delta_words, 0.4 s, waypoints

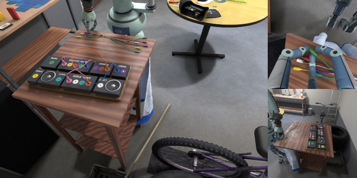R -346 589 1050, -23 96 14, 82 27 -50, 20, tips 0 -18 146, 16 9 146, -15 9 146. Base. Camera 1478, -4 77 63, 100 5 0

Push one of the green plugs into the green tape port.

R left 5 down 2 away 2 tipaway 0 close 8t500499501i493496501m507496501 B500500500
